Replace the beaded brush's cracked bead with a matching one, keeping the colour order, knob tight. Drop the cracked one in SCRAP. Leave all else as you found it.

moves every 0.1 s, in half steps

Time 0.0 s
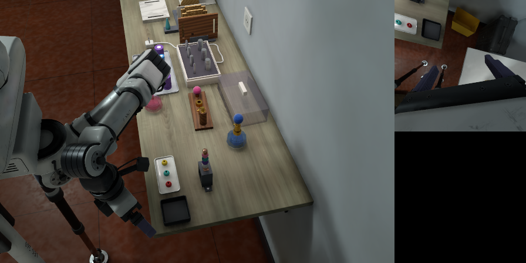C549 R464691348530595498562479424110e468652437

R500500500500500500495
R506500509502504501500
R514502522502512501485
R524504542502522504500
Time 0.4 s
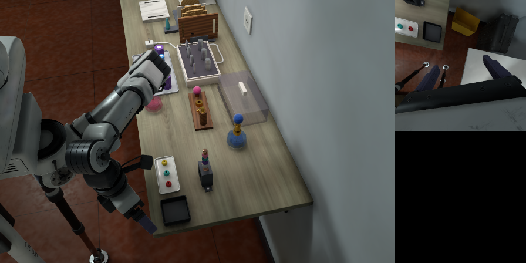C549 R465691350529596497559480422103e467654439

R533504558505532506482e476550564
R539504569508538506500e452536578
R539504572508538506490e436522580
R541506573508538506500e432516572
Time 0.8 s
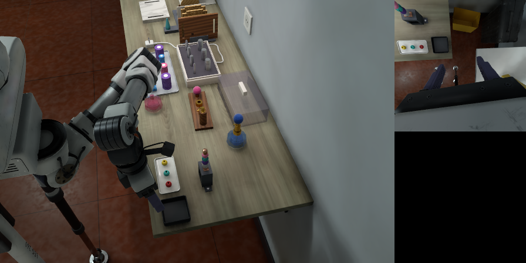C549 R474692365523597494536486408075e459662453

R542506572507540507490e432512562
R542504572507540507500e433506553
R539504572508540506491e441508544
R539504572508540506500e450510536
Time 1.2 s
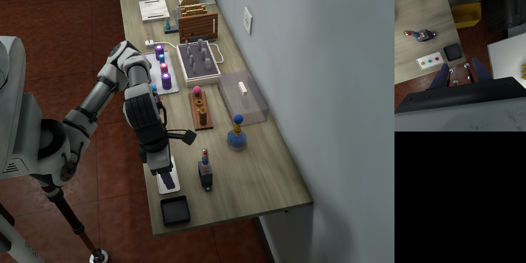C549 R481693378517598493513491401056e446664464

R542506572507540507492e452504530
R542506572507538507500e459504523
R541508573508538506494e463498518
R539510572508540506500e470500515
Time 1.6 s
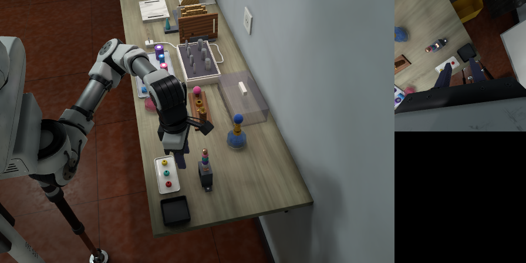C549 R490694393511599494485495401042e438666469

R541510573508540506496e469492512
R541512571508540506500e480496508
R541514571508540506500e480486503
R541516571507540507500e488492504
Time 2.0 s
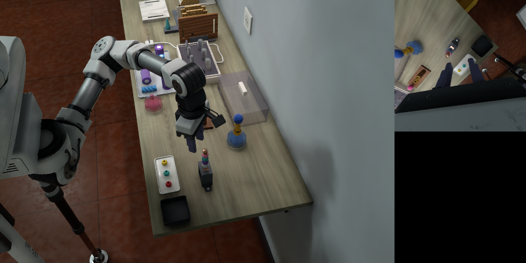C549 R498697407505600496458499409038e433664471

R539516572505538506500e498506503
R535516562507534505500e502506501
R527516549505526503500e498490496
R516508529503516502500e493482495
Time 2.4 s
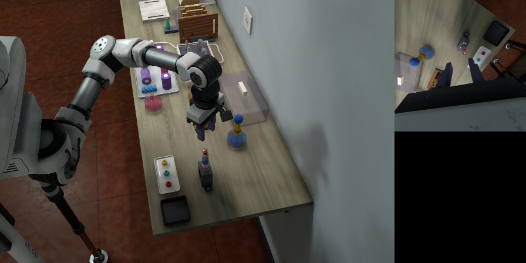C549 R505700421500600499437499422038e432664471

R508502513502508501500e497488498
hold
hold
R498504499
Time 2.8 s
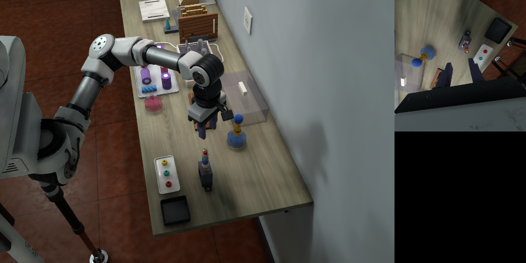C549 R506700422500600500435500424038e432662471

R496512495
R495524489
R493540483
R491552479
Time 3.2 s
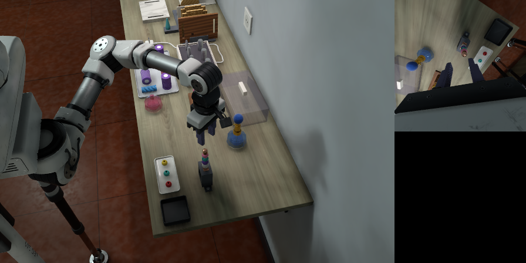C549 R505706419500600500436500424038e432664471

R491556481
R494552488
R497540493
R500526497
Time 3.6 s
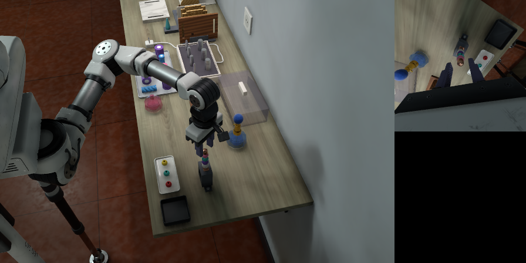C549 R504715417500600500436500424038e432669472

R500516500
R500510500
R500506500
hold
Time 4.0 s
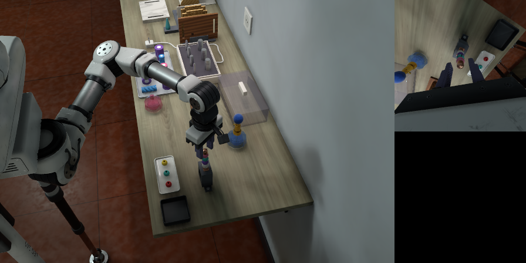C549 R504718417500600500436500424038e432670473

hold
hold
R500500500
R501500498500500500462
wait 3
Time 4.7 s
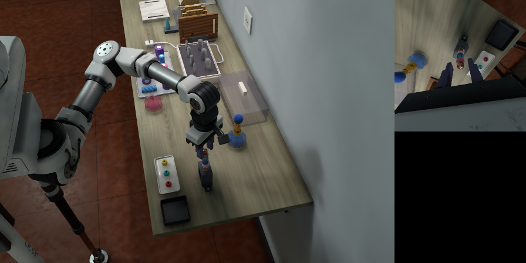C549 R504718417500600500436500424036e433670473

hold
hold
R498500499500492500500
R498500499500454500500
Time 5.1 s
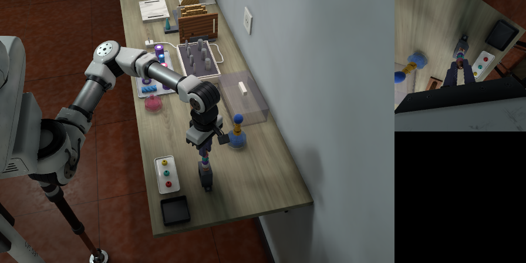C549 R504718417500600500437500422015e433670473

R500500500500414500500
R500500500500390500500
R500500500501386498500
R500500500501384498500e493482495
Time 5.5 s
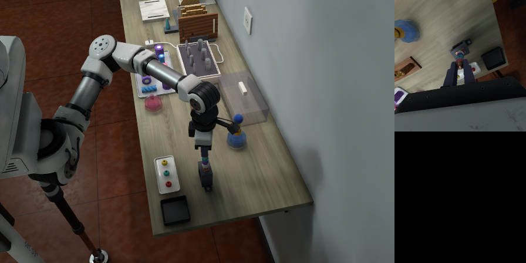C549 R504718417500600500500500400015e431663471

R500500500500384497500e494498501
R500500500498386499500e498498499
R500500500500386500500e502504501
R500500500500384500500
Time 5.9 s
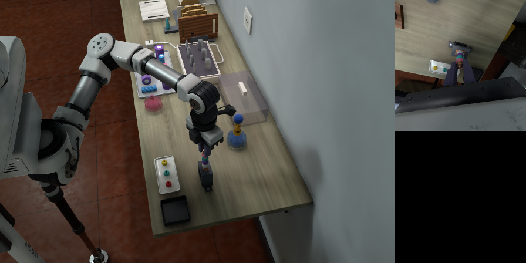C549 R504718417500600500573500431015e430662471

R500500500500384500500e502504501
R500500500500384500500e500498500
R500500500500386500500e500494497
R500500500500386500500e498496499
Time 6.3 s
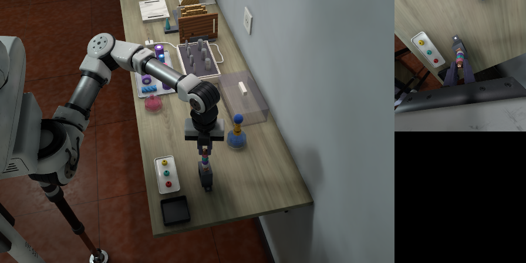C549 R504718417500600500600500506015e430661471

R500500500501392498510
R500500500500430500509
R500500500500470500500e498494499
hold
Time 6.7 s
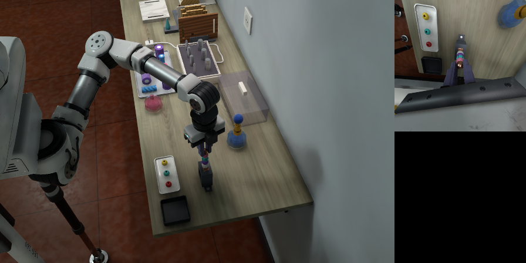C549 R504718417500600500584500554015e430660470

hold
R500500500
hold
hold
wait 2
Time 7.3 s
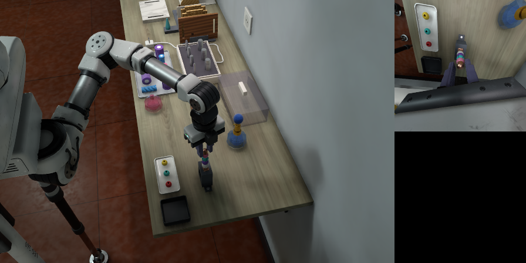C549 R504718417500600500584500554024e430660470

R500500500500546500500
R500500500500592500500
R500500500500616500500
R500500500502618501500e512544511
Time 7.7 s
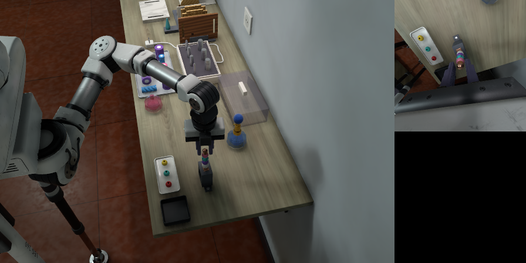C549 R504718417500600500600500496024e431665472

R500500500502618501500
R500502500502618501500
R500500500500616500500
R500500500500616500500e503516502
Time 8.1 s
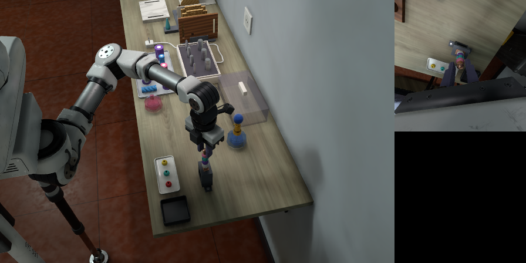C549 R504718417500600500565500424024e433673473

R500500500502618501500e499502502
R500500500502618501500
R500500500500618503500e500496500
R500502500499618502500e497496500
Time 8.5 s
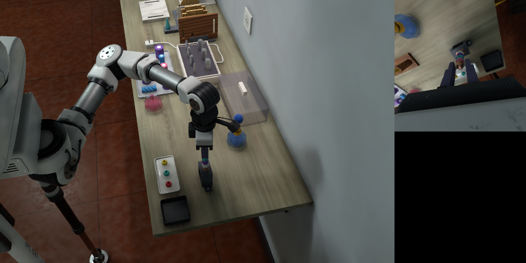C549 R504718417500600500488500401024e434674473

R500500500500616500500
R500500500500616500500e500500500
R502500501500618500500e501498498
R500500500502618501500e499502502
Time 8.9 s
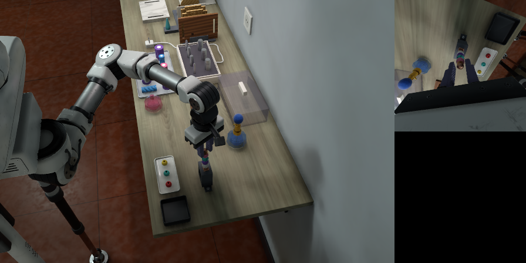C549 R504718417500600500425500434024e433673473

R500500500500618500500e498496499
R500500500500618500500
R500500500502618501500e497494500
R501500498502618501500e501494498
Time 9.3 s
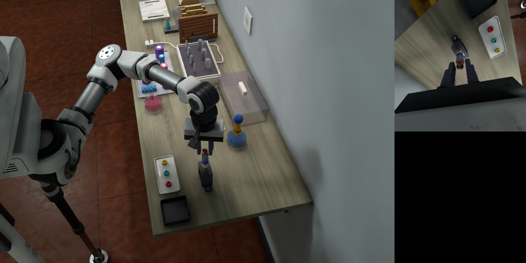C549 R504718417500600500401500511024e433674473

R500500500502616501500
R500500500500616503500e502504501
R500500500499618502500e497496500
R500498500500618500500
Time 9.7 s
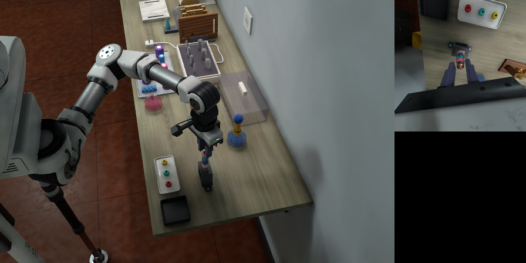C549 R504718417500600500440500580024e434673473

R500500500500618500500e497496500
R500502500502618501500e501496498
R500500500502616501500
R500500500500610500500
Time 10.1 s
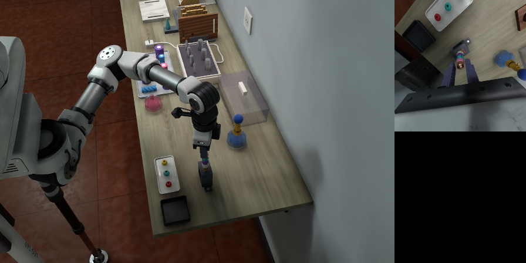C549 R504718417500600500519500598024e434674473

R500500500500572500500
hold
R500500500
R500500500500500500488
hold
R500500500
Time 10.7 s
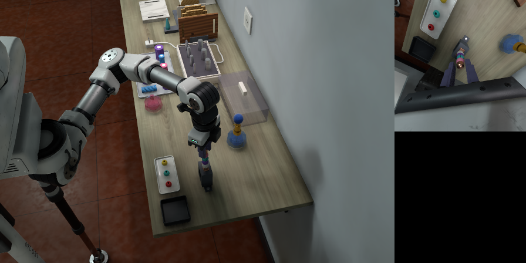C549 R504718417500600500549500587024e435677474

hold
hold
hold
R500500500500492500500
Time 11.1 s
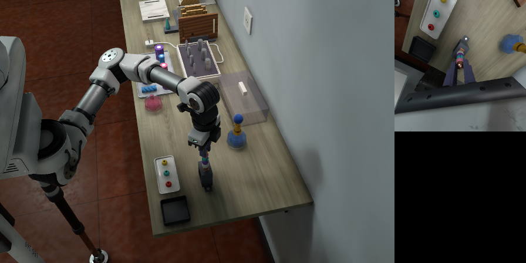C549 R504718417500600500549500587016e435677474

R500500500500454500495
R500500500500412500500
R500500500500388500500
R500500500500384500500
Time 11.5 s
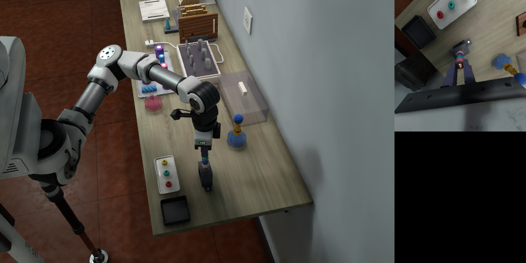C549 R504718417500600500510500599015e434673473

R500500500500382500500e487458494
R500500500500382500500
R500500500501382498500
R500500500501384498500
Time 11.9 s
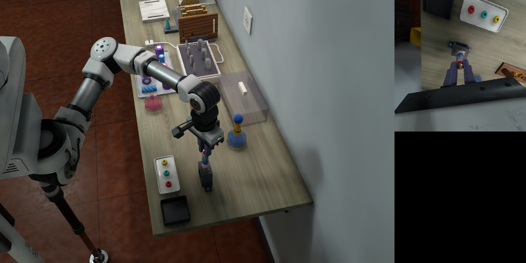C549 R504718417500600500426500567015e431665471

R500500500498384499500e494486498
R500500500498382499500e496494499
R500500500498382499500e500502500
R500500500500382500500e500500500
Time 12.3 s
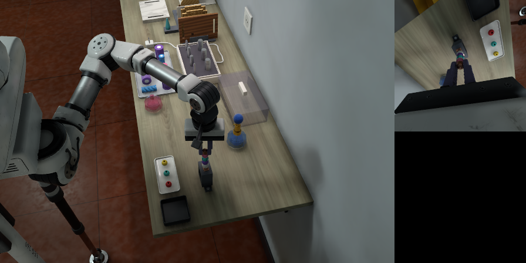C549 R504718417500600500400500491015e430662471

R500500500500382500500e500498500
R500500500500382500500e502502501
R500500500501384498500
R500500500501384498500e500502500
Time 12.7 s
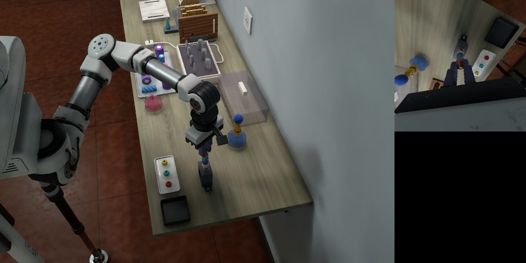C549 R504718417500600500439500421015e431662471

R500500500501382498500e497500500
R500500500498382499500e502514504
R500500500498382499500e499500502
R500500500498382499500e502504501
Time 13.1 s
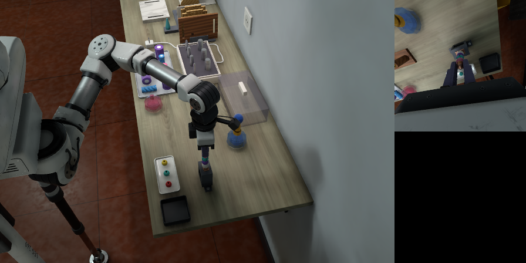C549 R504718417500600500517500401015e431663471

R500500500500382500500e500498500
R500500500500384500500e500494497
R500500500500384500500e501500498
R500500500501382498500e498496499
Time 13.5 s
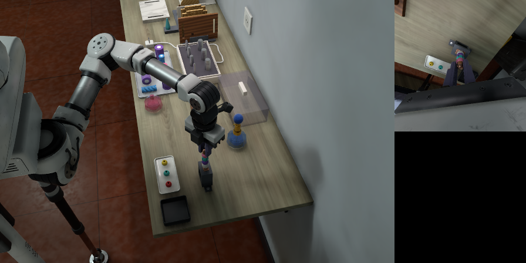C549 R504718417500600500584500445015e430662471

R500500500501382498500e502504501
R500500500500382500500e498494499
R500500500498382499500
R500500500500390500510
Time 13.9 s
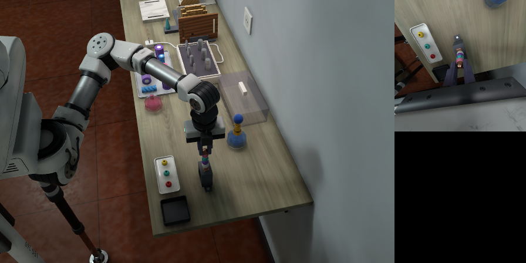C549 R504718417500600500597500525015e430660470

R500500500500428500509
hold
hold
hold
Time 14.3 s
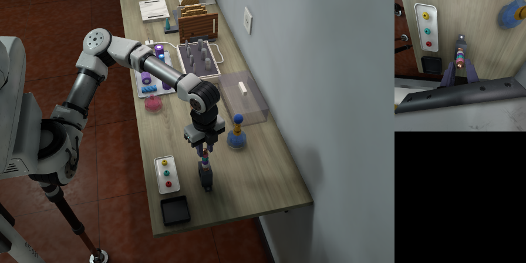C549 R504718417500600500584500554024e429656469

hold
hold
hold
R500500500500546500500e506524509
R500500500500592500500
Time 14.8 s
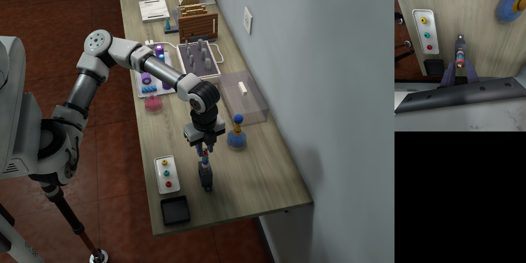C549 R504718417500600500593500536024e429658470

R500500500500616500500
R500500500502616501500
R500500500502616501500
R500500500500618500500e514544508
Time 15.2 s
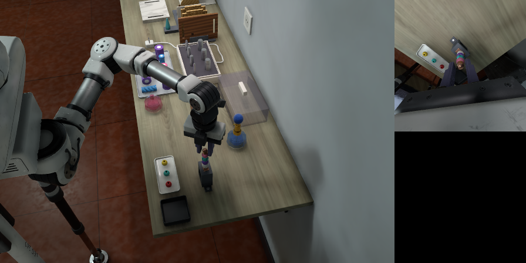C549 R504718417500600500594500466024e432666472

R500500500500618500500
R500502500500618500500
R500500500502616501500e506514502
R500500500502616501500e504500498
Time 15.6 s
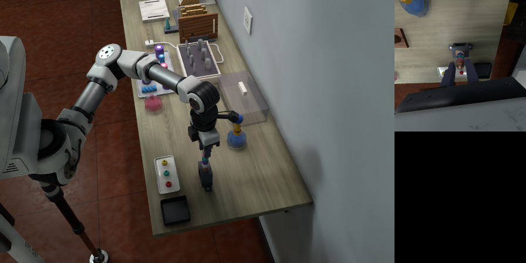C549 R504718417500600500529500404024e433673473

R500500500500618500500
R500500500500618500500e500504500
R500500500500618500500e498496499
R500500500502616501500
